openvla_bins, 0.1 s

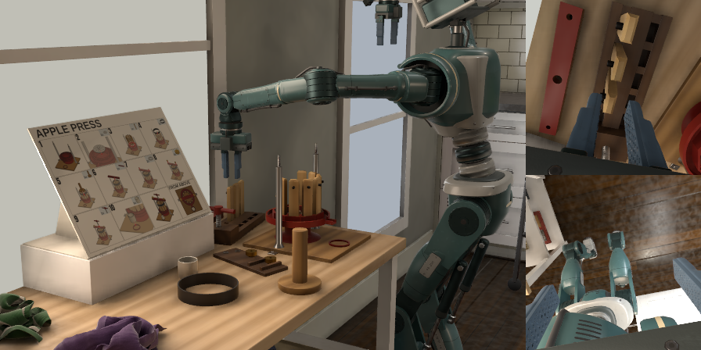R 417 -450 2423, 0 98 21, 52 -18 84, 110. L -90 -3 2096, 1 98 21, 94 6 -34, 24. Base. Camera 601, 0 -98 -21

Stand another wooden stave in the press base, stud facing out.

128 128 128 128 128 128 255 127 129 127 128 128 128 55 128 128 128
